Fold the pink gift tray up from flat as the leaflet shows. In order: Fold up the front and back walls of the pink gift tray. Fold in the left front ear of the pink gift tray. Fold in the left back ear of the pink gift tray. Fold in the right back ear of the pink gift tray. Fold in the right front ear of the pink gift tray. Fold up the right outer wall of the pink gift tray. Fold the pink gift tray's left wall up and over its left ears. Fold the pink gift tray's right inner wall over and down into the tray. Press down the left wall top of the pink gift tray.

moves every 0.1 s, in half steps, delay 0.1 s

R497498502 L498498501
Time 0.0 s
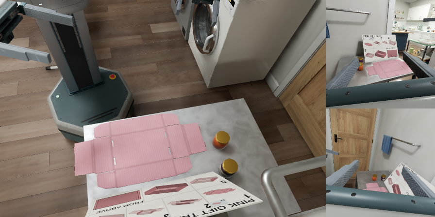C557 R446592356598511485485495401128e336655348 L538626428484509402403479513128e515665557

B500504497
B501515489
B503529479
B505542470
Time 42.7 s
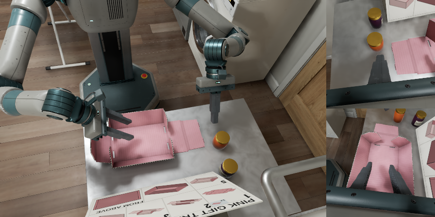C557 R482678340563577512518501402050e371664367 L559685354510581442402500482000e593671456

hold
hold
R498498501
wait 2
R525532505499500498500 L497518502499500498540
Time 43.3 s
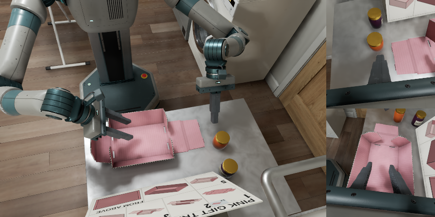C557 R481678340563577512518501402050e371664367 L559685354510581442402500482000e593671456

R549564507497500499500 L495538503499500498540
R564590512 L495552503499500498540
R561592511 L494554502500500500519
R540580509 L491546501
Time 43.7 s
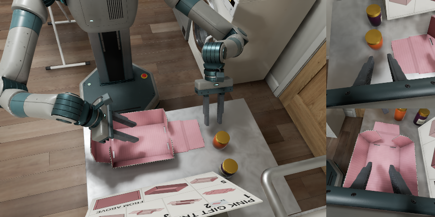C557 R487686341563577512518500402050e375668368 L559690354511581442402500482040e592673457

R521562505 L486538500
R505538504 L480524499
R501518502 L476510497
L482498498498500501500
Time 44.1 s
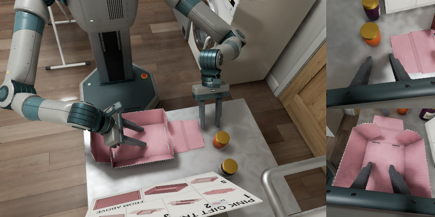C557 R492696342563577512518500402050e378673370 L558697354511581442402500482049e591676459

L486486497499500506500
L484474499496500512500
R499514503500500500500 L482462498496502519500
L473450497495502525500
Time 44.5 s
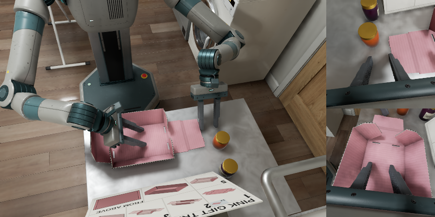C557 R492696342563576511518500402050e378673370 L556696354510581442402499481048e591677458

L465444495494502531500
L455442492493502532500
L451450493494502533500
L461478493494502531500
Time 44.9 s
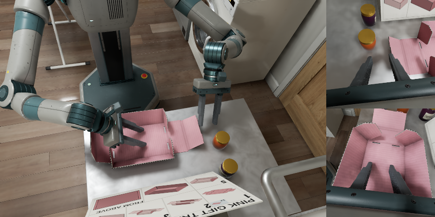C557 R492696342564576512518500402050e378673370 L553688353499580440403485482048e591675457

L476510497495500528500
L483536497495500525500
L483544497496500522500
L469534494498502521500
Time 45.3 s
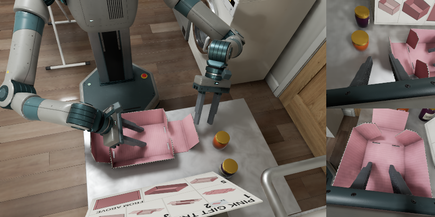C557 R492696342564576511518500402050e378673370 L549686353486576437407469482049e591678460

L453518491499502523500
L435502491499502527500
L427494490498502533500
L422494489497502538500
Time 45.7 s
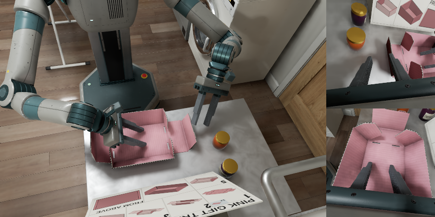C557 R492696342564576511518500402050e378673370 L544687352476571434412455484050e590682462

L420488487494502541500
L420488487494502541500
L422490489493502539500
L429490489495500528500
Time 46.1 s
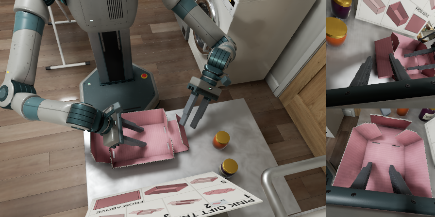C557 R492696342564576512518500402050e378674370 L532686349461563433424437486049e584689461

L437488490497500514500
L445486492501500497500
L457484494502500489500
L471488496
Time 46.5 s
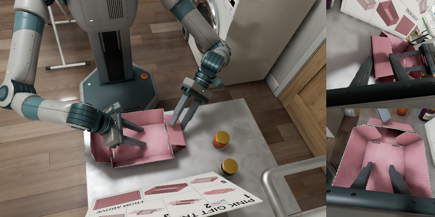C557 R492696342564576512518500402050e378673370 L522684347454556431431429487049e580693458

hold
hold
hold
hold
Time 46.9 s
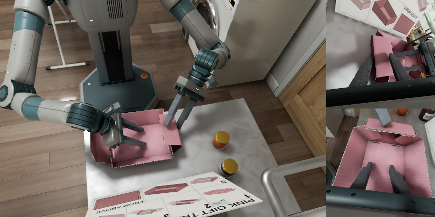C557 R492696342564576512518500402050e378673370 L518683347457559432428432486050e578692454

R489474495497500517540
R475436488494500531540
R452404480492500542540
R432394479492500545540
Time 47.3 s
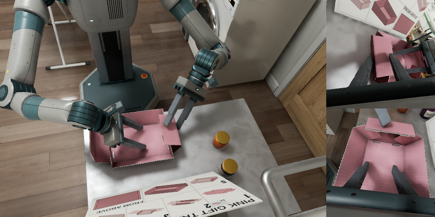C557 R491694341559580511518500402083e380669368 L518683347457559432428432486050e578692454

R412410478491500547536
R395432478491500547500
R385460478491500547500e480408485
R383488479492500545500e466410490
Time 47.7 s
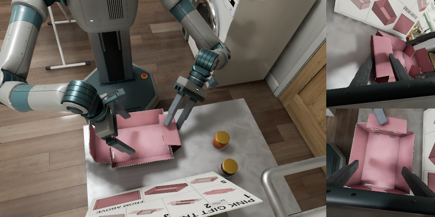C557 R479679337537593507518500402127e381650362 L518683347457559432429431486050e578692454

R412512486494500533500e467428494
R447526493e473466499
R477534499e488496501
R491534501 L498500501
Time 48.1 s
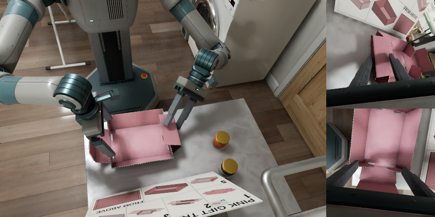C557 R464679334518598503518499402127e376638361 L518683347457559432429431486050e578692454

R498524501
R498524501
hold
hold
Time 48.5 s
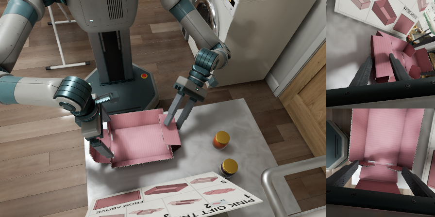C557 R463681334517598503518500402127e375638361 L518683347457559432428431486050e578692454

R499524503500500500460
R499526503500500500460
R499528503500500500460
R498524501498500501460 L494500499502502496500
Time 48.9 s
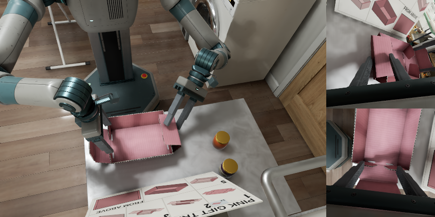C557 R464682334518598503518500402086e375639361 L518683347457559432428432486050e578692454

R498522501498500501464 L482500498503502483500
L469500494506500469500
L463500496506500457500
L465502495507500451500
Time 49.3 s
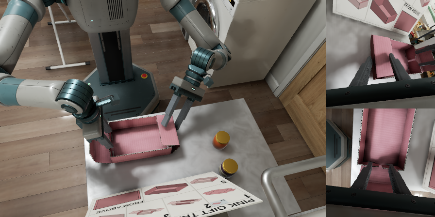C557 R464684334517598503518499402048e375640361 L516683346462564433422439486050e578691450

L475504495508500448500
L482506498510500447500
L487508499510500447500
L489510498510500447500e470446426
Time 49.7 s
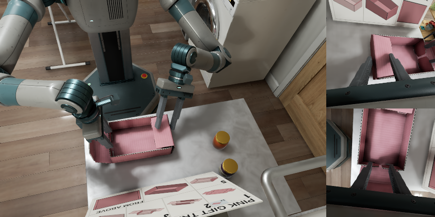C557 R463684334517598502518499402048e375640361 L511684346482575437408464483050e574684437

L492514498510500447500e484426431
L497516499509498450500e494414439
L506520501505498462500e505428462
L515524504503500476500e515452487
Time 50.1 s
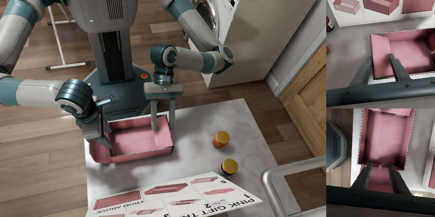C557 R463684334517598502518499402048e375640361 L510687345505581441402493482050e571673426

L523528506e528466509
L527526508
L523518506502500499500
hold
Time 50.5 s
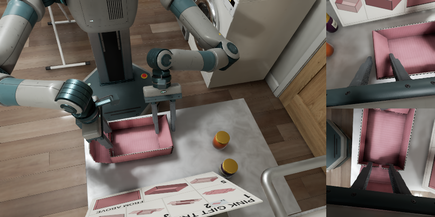C557 R463684334517598502518499402048e375640361 L513691346511580442402500482050e574666425

hold
hold
L501498502
hold
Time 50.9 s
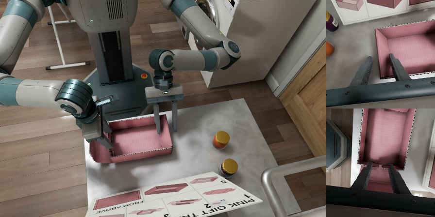C557 R463684334517598502518499402048e375639361 L515692346511581442402500482050e575666426

L501498502500500500460
L501498502500500500460
L501498502500500500460
hold
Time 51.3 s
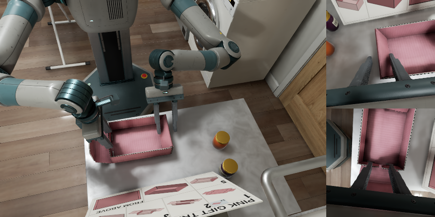C557 R463684334517598502518499402048e375639361 L515692346511581442402500482050e576666426

L500498500500500500466
L501498502
hold
hold
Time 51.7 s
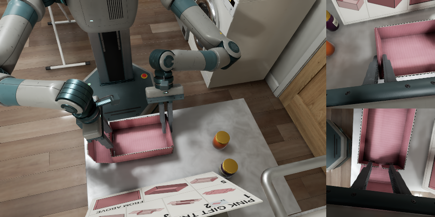C557 R464684334517598503518499402049e375640361 L515692346511581442402500482012e576666426

R498502501
R498484501 L498498501500500500490
R504462502502500499500
R537446501502500492500 L498496501500500500497
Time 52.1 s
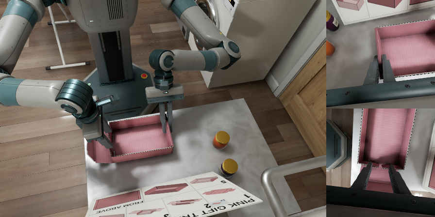C557 R463683334517599503518500402049e375639361 L515692346511581442402501482010e575666426

R576442501502500482500
R608458498503500476500 L499496503500500500497
R621474496505500472500
R629488496505500472500
